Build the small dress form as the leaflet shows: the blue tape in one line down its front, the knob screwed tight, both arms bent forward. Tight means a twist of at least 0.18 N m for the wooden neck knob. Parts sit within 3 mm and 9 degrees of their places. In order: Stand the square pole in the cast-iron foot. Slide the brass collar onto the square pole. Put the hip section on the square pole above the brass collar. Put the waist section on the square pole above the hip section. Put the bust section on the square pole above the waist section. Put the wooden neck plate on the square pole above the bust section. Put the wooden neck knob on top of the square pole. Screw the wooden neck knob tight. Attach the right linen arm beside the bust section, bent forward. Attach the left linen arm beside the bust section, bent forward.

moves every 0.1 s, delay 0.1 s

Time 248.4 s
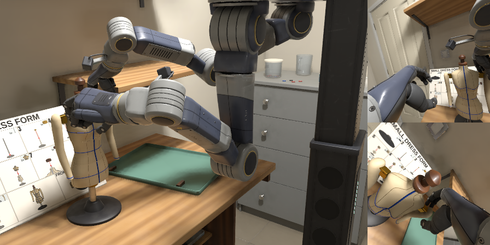C517 R443562494513597519420499559041t515519624i523575625m506575625r490540559l478539554e521538509 L447555431457569558583556496043t514482624i524424626m506424625r490460566l478461560e529584442

Rr500501505
Rl500501503
hold
Rr500500502l500500502
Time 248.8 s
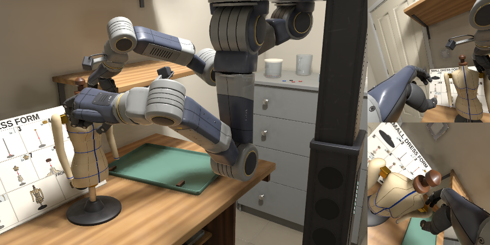C517 R443562494513597519420499559043t515518624i523576626m506576625r490541564l478540557e521538509 L447555431457569558583556496043t514482624i524424626m506424625r490460566l478461560e529584442

Rl500500501
Rl500500501
Rr500499501l501500501
R502493500500500501500
R503483500501500502500
R503474500502500503500l500499501 L504499498
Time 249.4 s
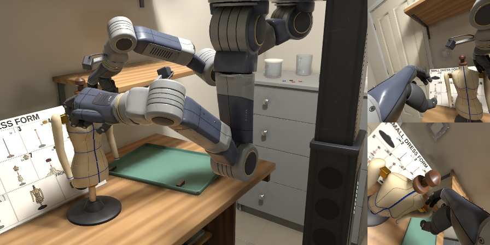C517 R443560494512597520420498559043t515518624i523575626m506576625r490540566l479540559e520537509 L447555431457569558583556496043t514482624i524424626m506424625r490460566l478461560e529584442

R503469500503500504500 L508499493
R508469502502500506500 L510499488
R516472505501500508500 L511499486
R525477510499500511500 L511499487
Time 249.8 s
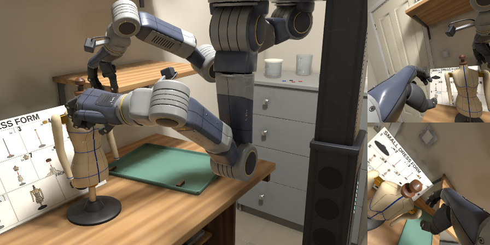C517 R445547494504597522420490559043t515518624i523575626m506576625r490540566l479539560e520538510 L449555427457569558583556496043t514482624i524424626m506424625r490460566l478461560e528584441

R533483514497500514500 L511499489
R538486517496500516500 L508499492
R539487517496499516500e521536512
R538488516496499516500e525533502 L502499499
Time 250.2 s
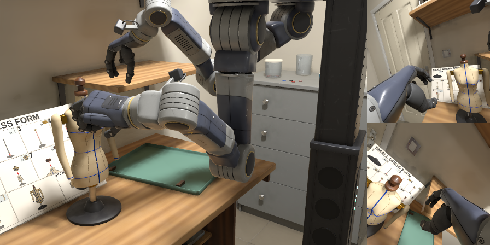C517 R458539500482597517424475560043t515518624i523575626m506576625r490540566l479539560e527553517 L453554423457569558583556496043t514482624i524424626m506424625r490460566l478461560e528583439

R537488515496500515500e527530497
R532489513497500513500e525524494
R524492510498500510500e521517493
R515496507499501506500e513510495
